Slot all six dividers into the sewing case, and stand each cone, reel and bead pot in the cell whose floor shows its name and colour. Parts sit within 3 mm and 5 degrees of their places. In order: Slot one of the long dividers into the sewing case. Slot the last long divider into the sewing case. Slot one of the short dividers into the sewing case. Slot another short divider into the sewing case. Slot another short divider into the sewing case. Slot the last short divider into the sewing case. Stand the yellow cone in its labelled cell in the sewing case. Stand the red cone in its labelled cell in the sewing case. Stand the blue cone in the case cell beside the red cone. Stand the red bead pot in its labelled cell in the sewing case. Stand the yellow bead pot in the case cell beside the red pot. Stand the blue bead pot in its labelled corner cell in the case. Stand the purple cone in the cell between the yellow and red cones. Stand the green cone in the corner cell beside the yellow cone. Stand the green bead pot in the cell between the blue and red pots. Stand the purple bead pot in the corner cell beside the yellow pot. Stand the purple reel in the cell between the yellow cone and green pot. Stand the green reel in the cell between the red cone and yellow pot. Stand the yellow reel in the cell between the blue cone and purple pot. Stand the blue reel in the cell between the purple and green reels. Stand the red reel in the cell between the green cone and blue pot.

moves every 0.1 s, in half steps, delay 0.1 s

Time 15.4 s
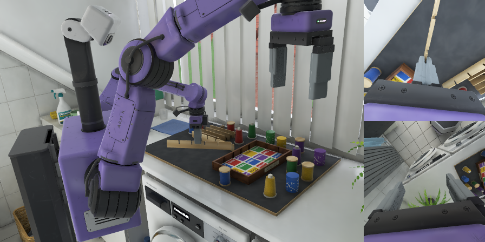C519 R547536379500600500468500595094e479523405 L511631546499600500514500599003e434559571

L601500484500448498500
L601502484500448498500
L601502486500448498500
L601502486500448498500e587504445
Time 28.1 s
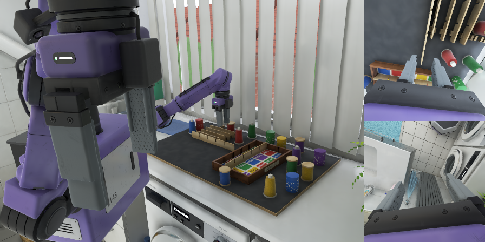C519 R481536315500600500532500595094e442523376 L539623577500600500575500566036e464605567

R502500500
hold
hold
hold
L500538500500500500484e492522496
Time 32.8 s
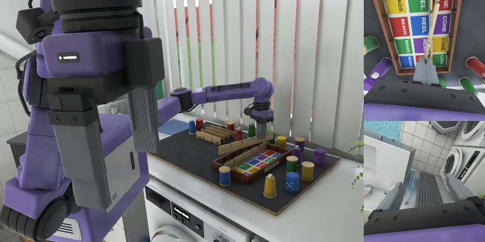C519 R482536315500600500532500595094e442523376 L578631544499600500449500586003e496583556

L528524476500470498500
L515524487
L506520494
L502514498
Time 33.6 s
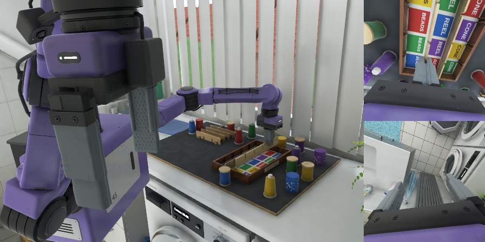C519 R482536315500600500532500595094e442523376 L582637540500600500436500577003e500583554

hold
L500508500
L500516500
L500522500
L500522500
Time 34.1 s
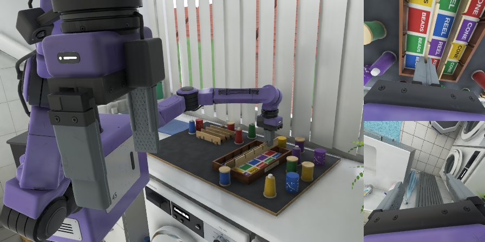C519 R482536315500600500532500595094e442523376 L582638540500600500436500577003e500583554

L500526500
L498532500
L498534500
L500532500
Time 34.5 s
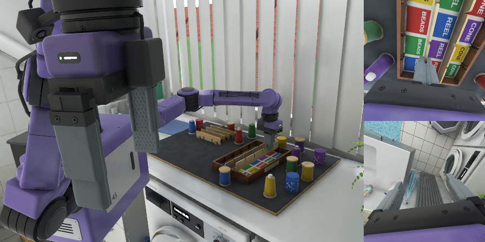C519 R482536315500600500532500595094e442523376 L582643540500600500435500576003e500584554

L500524500
L500516500
hold
hold
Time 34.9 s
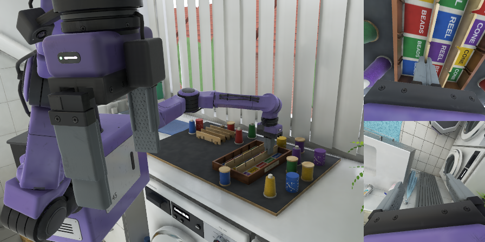C519 R482536315500600500532500595094e442523376 L583647540500600500436500576003e500584554

hold
hold
L500500500500498500533
hold
L500500500
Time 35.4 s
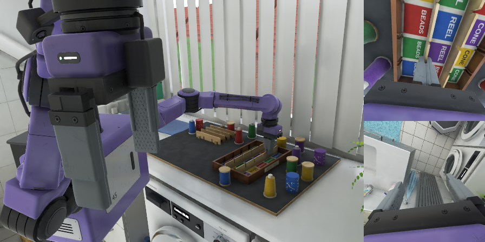C519 R482536315500600500532500595094e442523376 L583647540500600500435500576018e500585554

hold
L498488502500502500500
L496468506500504500500
L489444515500510500500
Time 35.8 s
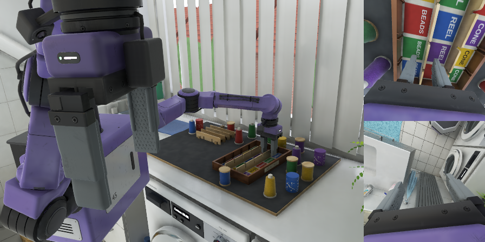C519 R482536315500600500532500595094e442523376 L582646540500600500435500576036e500584554

L478424531500518500500
L467420550500528500500
L456426569500536500500
L447440581500544500500
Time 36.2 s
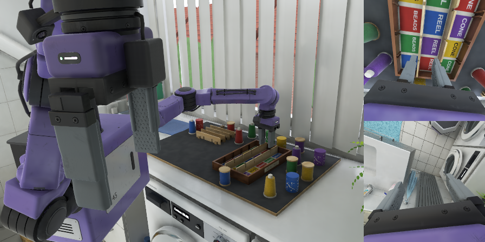C519 R482536315500600500532500595094e442523376 L579635545501600500444500583036e495584557

L443454587500548502500
L440466591500550502500
L440476591500552502500
L440482593502552502500
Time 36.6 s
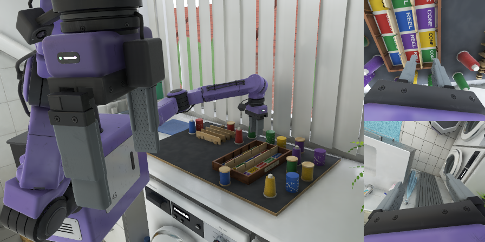C519 R482536315500600500532500595094e442523376 L570628559501600499466501594036e486588562

L440488593502552500500
L438492592502550500500
L438496592500550500500
L438498592500550502500
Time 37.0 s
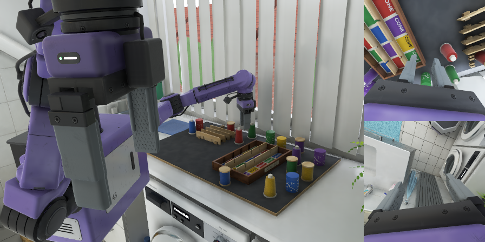C519 R482536315500600500532500595094e442523376 L561626573501600500494500600036e479593565

L440500593502552502500
L440500591502552502500
L440502591502550500500
L438502592500550500500
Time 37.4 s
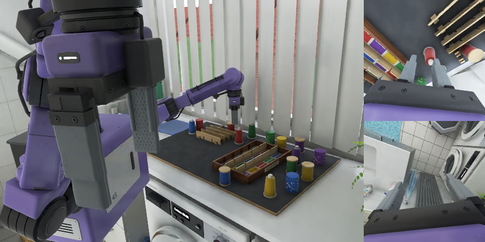C519 R482536315500600500532500595094e442523376 L551625588500600500522500598036e474598567

L438504592500550500500
L438504592502550500500
L440506591502550500500
L440508591502552502500
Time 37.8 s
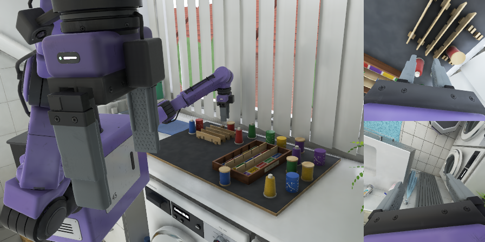C519 R482536315500600500532500595094e442523376 L542626602501600499548500588036e471601567

L440510591502552502500
L447512581502546502500
L458516564502534500500
L474518540502522500500
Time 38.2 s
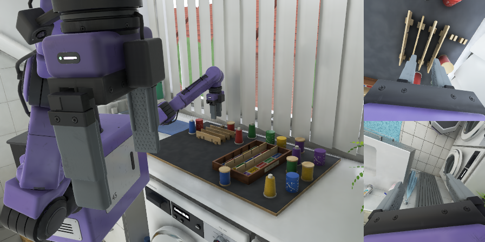C519 R482536315500600500532500595094e442523376 L533627616500600499569500572036e472602567

L485518521
L493516510
L498512504500502500500
hold
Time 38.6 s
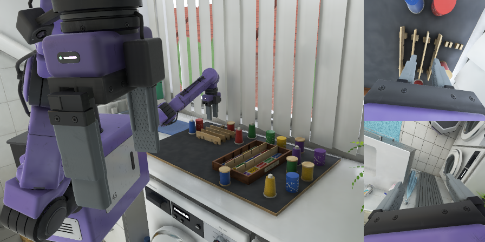C519 R482536315500600500532500595094e442523376 L530630620500600500574500567036e471603567

L500504500
hold
hold
hold
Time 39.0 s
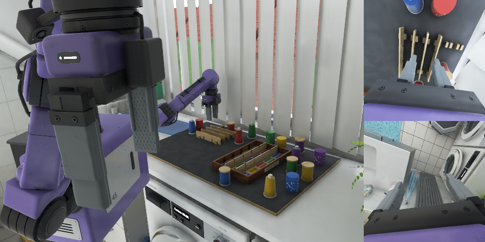C519 R482536315500600500532500595094e442523376 L530631620500600500575500567036e471603567

L511522489500500500484
L519546477
L528566468
L530572466
L524570473
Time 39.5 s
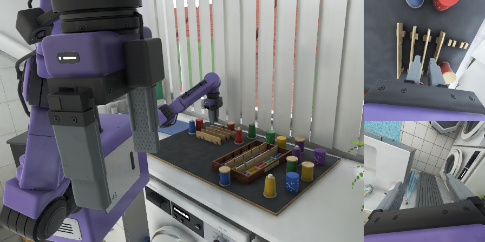C519 R482536315500600500532500595094e442523376 L533638617500600500574500567020e470606566

L513564485
L504548492
L502532498
hold
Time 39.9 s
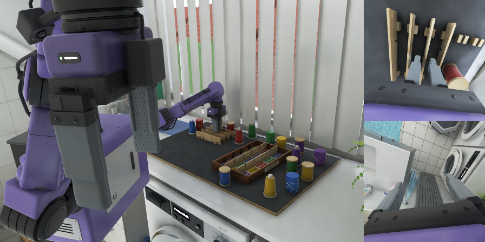C519 R482536315500600500532500595094e442523376 L536647614500600500575500567020e469609566

hold
hold
hold
L498500500500500500480
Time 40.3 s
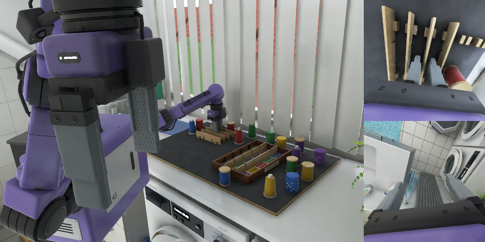C519 R482536315500600500532500595094e442523376 L536649614500600500575500567020e469609566

hold
hold
hold
L500496498
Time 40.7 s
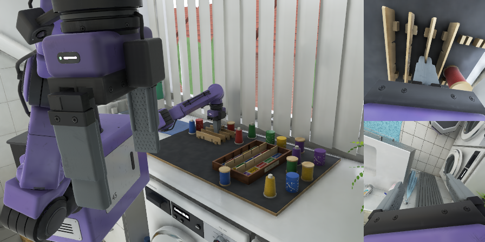C519 R482536315500600500532500595094e442523376 L536649614500600500575500567003e468609566

L500474498e506500498
L502446496
L507418486
L512402471
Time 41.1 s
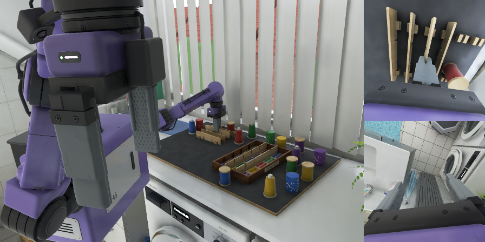C519 R482536315500600500532500595094e442523376 L536643614500600500575500567003e469608566

L521406449
L533418426
L544442400
L553462379500502500500
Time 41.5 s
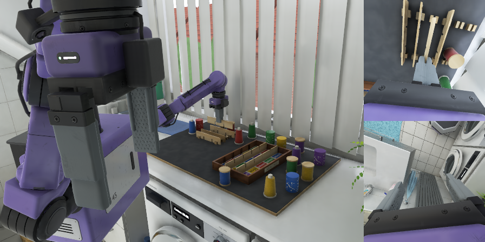C519 R482536315500600500532500595094e442523376 L540629604500600500575499567003e470603567

L558480365
L561490359
L561496357
L561502355498502502500
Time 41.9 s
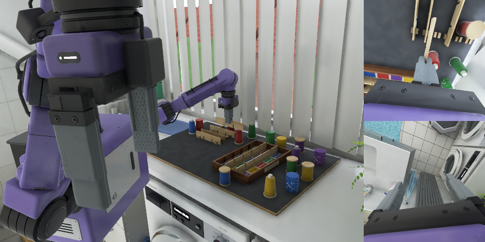C519 R482536315500600500532500595094e442523376 L550626583500600501575499566003e472600567

L561504355
L561506355498502500500
L561510355
L559512357
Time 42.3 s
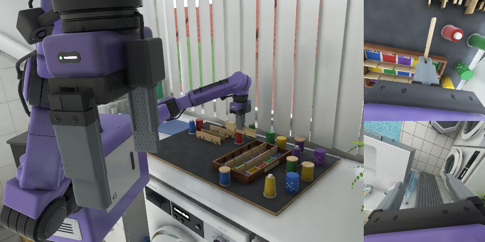C519 R482536315500600500532500595094e442523376 L559627560500600501576500565003e479594565

L556520367
L549528383498502500500
L537532414
L523534445
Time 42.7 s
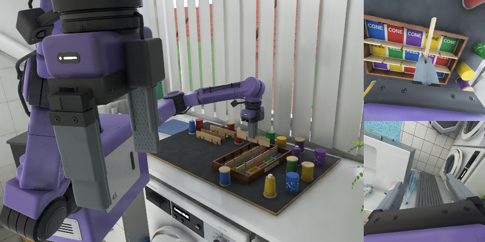C519 R482536315500600500532500595094e442523376 L568630541500600501576500565003e487587562

L512530473
L505524488
L500518496
hold
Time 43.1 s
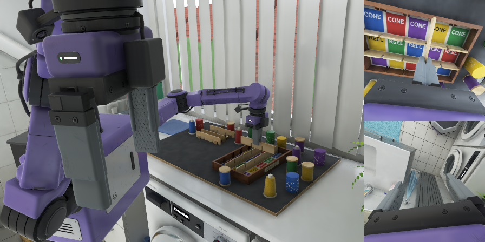C519 R482536315500600500532500595094e442523376 L569635538500600500576500565003e489587561

L500506500
hold
hold
hold
L498506500
